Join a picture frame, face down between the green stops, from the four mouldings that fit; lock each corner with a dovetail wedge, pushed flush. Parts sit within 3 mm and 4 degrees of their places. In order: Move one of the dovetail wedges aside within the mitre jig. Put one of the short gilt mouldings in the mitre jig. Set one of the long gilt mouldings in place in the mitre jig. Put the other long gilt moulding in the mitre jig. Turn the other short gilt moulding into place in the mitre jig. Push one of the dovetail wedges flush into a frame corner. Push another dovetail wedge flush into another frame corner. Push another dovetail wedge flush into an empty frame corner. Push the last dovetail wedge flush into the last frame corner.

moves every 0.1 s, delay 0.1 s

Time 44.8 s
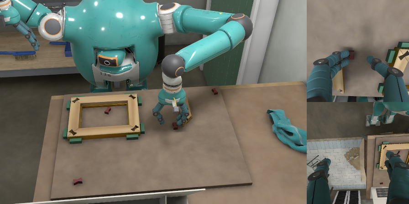C543 R381669504500600501599500510126t500425646i512574647m488574647e337632560 L512724467500600500400500491041t500530646i512472647m488471647e570659514

L498512498
L501507495
L501503491
L502503488
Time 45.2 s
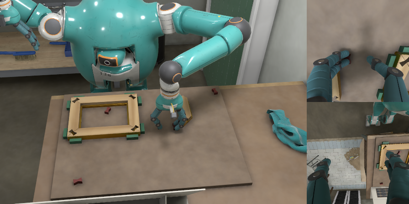C543 R381669504500600501599500510126t500425646i512574647m488574647e337632560 L512727465500600500400500490041t500530646i512472647m488472646e569661512

L502502486
L503502485
L503502485
L503502486
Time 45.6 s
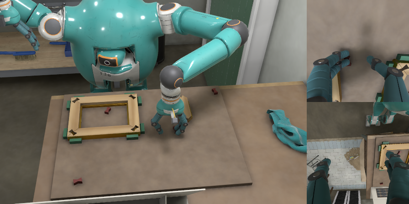C543 R381669504500600501599500510126t500425646i512574647m488574647e337632560 L512727459500600500400500490040t500530646i512472647m488473646e567662510

L502502486
L502502487
L502501488m500498501e494497496
L502496493e496496498
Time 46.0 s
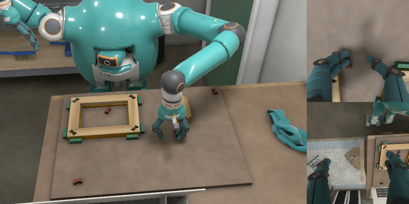C543 R381670504500600501599500510126t500425646i512574647m488574647e337632560 L513727453500600500400500490040t500530646i512472647m488473646e564662507

L502490499
L508484507
L515483512m500500499
L516487513
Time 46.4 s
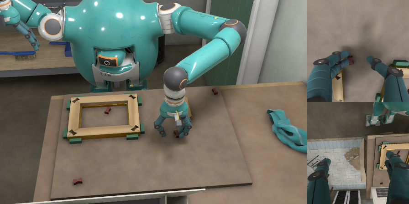C543 R381669504500600501599500510126t500425646i512574647m488574647e337632560 L516722454500600500400500490041t500530646i512472647m488471647e565660509

L511493510m500501500
L505497505
hold
hold
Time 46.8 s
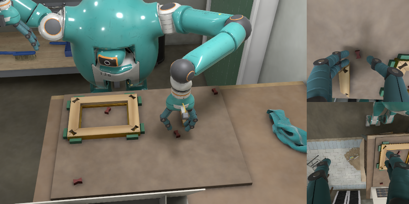C543 R381669504500600501599500510126t500425646i512574647m488574647e337632560 L520719458500600500400500490041t500530646i512472647m488472647e570658514

hold
Lt500502501i500498501m500498501
Lt500513504i500487503m500487503
Lt500529504i500475503m500475503
Lt500536501i500462500m500462500
Lt500531497i500465497m500465497
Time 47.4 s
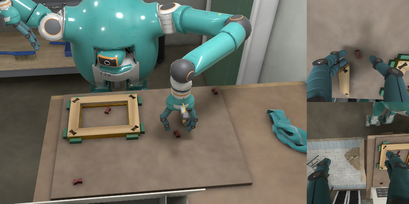C543 R381669504500600501599500510126t500425646i512574647m488574647e337632560 L520719458500600500400500490075t500548650i512456650m488456650e570658513

Lt500519496m500476496
Lt500512496
Lt500507498
hold
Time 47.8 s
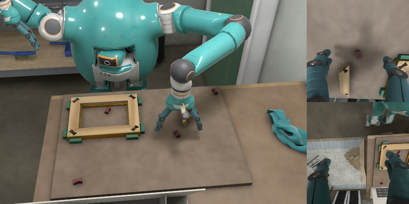C543 R381669504500600501599500510126t500425646i512574647m488574647e337632560 L520719458500600500400500490126t500573646i512427647m488427647e570658513

L500500500500499500500t500493500i500505499m500505499
L500502501500497500500t500487500i500512500m500512500
L500504502500493500500
L501506504500489500500t500491500i500511500m500511500
